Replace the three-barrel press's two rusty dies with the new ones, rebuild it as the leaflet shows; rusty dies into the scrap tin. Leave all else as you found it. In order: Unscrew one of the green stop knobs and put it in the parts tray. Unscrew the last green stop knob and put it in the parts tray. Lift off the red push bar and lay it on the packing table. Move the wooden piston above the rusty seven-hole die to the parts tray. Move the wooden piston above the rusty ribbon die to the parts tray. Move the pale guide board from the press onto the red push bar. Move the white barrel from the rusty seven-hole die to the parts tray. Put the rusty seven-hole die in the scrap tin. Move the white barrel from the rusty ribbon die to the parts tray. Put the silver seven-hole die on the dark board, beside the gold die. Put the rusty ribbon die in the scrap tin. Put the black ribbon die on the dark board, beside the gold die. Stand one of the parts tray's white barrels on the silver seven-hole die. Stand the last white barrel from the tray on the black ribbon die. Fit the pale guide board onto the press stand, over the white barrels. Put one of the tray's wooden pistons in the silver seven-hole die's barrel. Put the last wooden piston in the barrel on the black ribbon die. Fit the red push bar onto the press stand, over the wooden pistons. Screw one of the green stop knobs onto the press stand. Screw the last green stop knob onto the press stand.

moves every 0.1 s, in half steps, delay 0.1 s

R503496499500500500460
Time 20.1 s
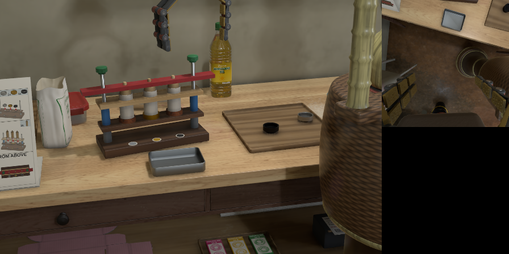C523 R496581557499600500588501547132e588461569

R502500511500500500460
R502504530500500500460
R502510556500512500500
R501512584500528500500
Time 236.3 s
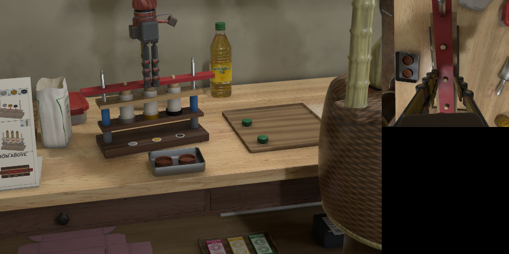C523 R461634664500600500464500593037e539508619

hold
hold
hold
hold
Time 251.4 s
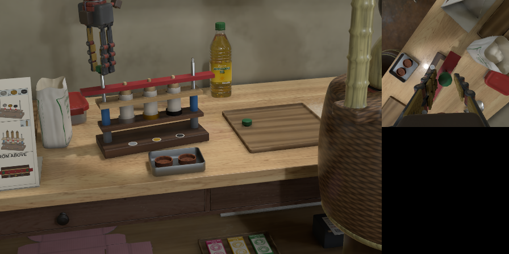C523 R428619651500600500414500551042e523523612

R505496496499380502500
R506494499499380502500
R504494500499384502500
R504496498500396500482
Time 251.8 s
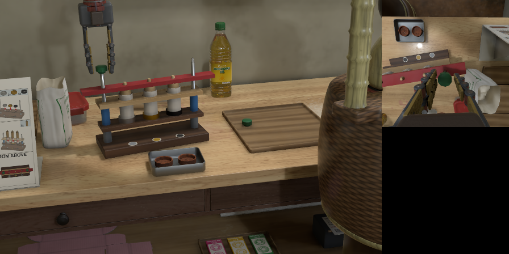C523 R428619651500600500406500466042e523522612

R504496498500436500500
R504496498500476500500
hold
hold
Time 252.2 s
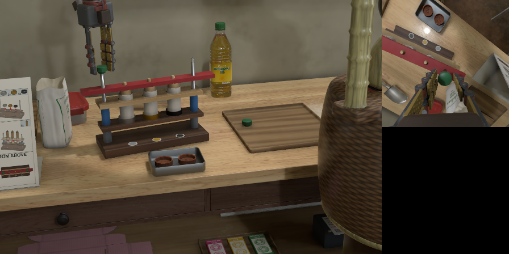C523 R428619651500600500434500425040e523523612

hold
hold
hold
R504494498500500500490
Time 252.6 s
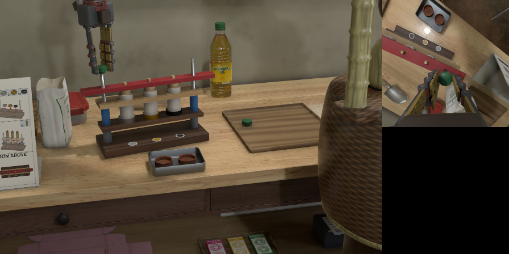C523 R428619651500600500434500425031e523523612

hold
hold
hold
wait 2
R504494498500544500500
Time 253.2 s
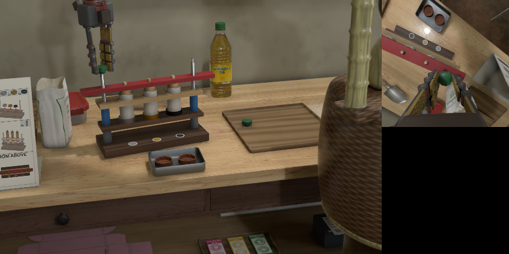C523 R428619651500600500434500425031e523523612

R504494498502588501500
R504494498502612501500
R504494498501618498500
R502494497501622498500
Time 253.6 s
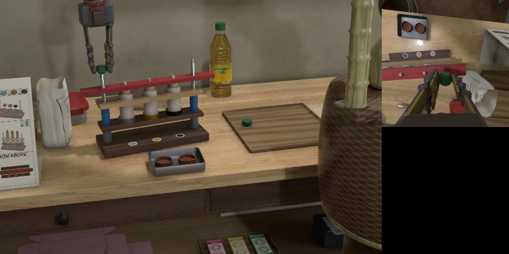C523 R428619651500600500403500477031e523522612

R502494497501622498500
R502494497501622498500
R502494497500622500500
R502494497500622500500
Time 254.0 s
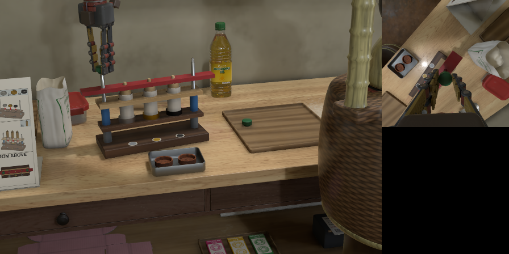C523 R428619651500600500415500552031e523523612

R502494497501622498500
R501494498501624498500
R501494498502624501500
R501494498502622501500
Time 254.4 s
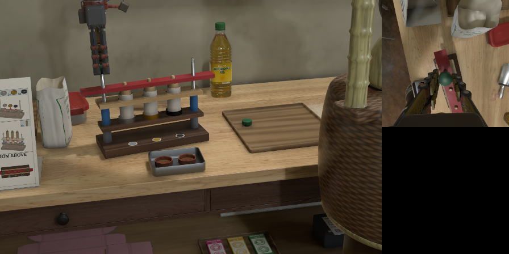C523 R428619651501600500498500600031e523523612

R501494498502622501500
R501494498503622499500
R501494498503622499500
R501494498503622499500
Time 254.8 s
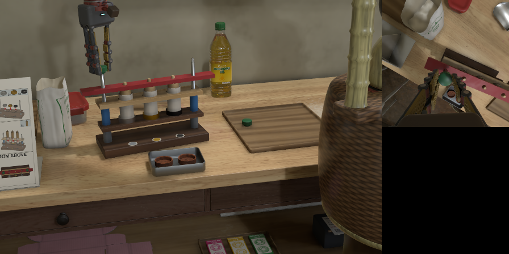C523 R428619651500600499576501565031e523523612

R501494498504622498500
R501494498504622498500
R501496498502622497500
R503496499501624498500
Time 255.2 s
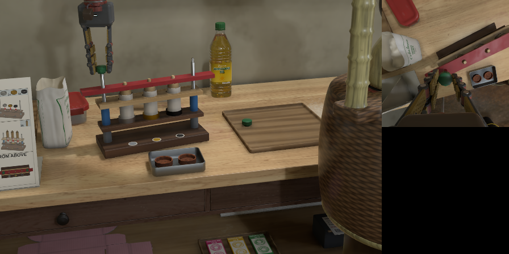C523 R428619651499600500600501494031e523522612

R503496499501624498500
R503494499501622498500
R503494499501620498500
R503494499500616500500
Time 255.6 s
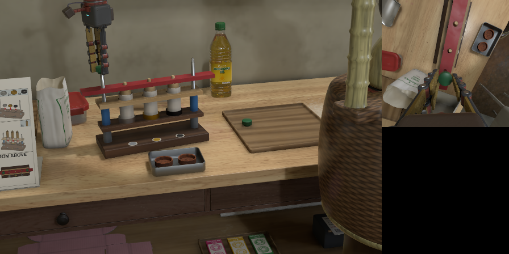C523 R428619651500600500549500413031e523523612

R503494499500604500510
R504494498500564500500
R504494498500524500500
hold
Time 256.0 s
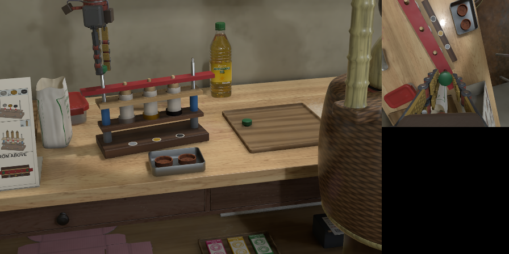C523 R428619651500600500491500400031e523523612

hold
hold
R506498499500492500500
R504498500500456500500
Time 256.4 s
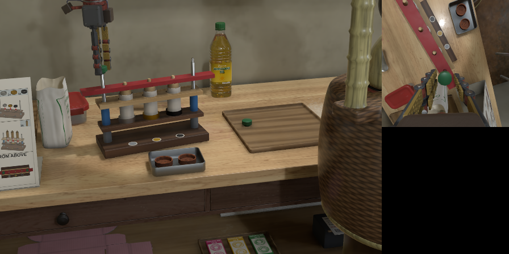C523 R428619651500600500490500400041e523523612

R504496500500416500500
R506494499500392500500
R504494498499384502500
R504496498499380502500
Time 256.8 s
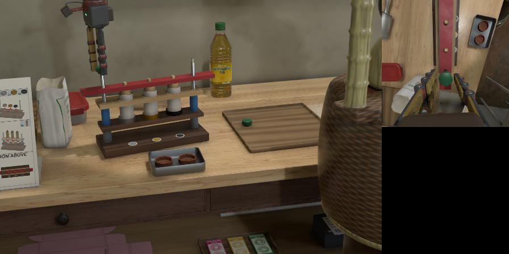C523 R428619651500600500540500409041e523523612

R506496499500378500500
R506496499500378500500
R504496498497378501500
R504496498497378501500
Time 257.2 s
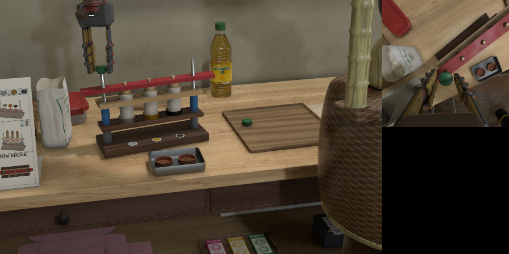C523 R428619651500600500599500484041e523523612

R504496500500380500500
R506494499500380500500
R504496498499378502500
R504496498499378502500
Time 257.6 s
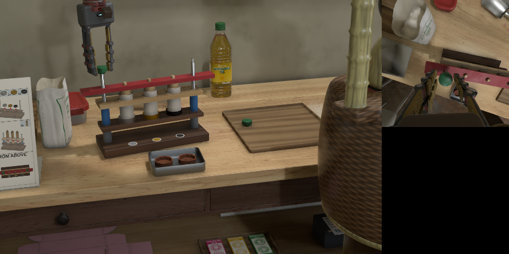C523 R428619651500600500575500566041e523523612

R506496499500378500500
R506494499500378500500
R504496498499380502500
R503496499499380502500
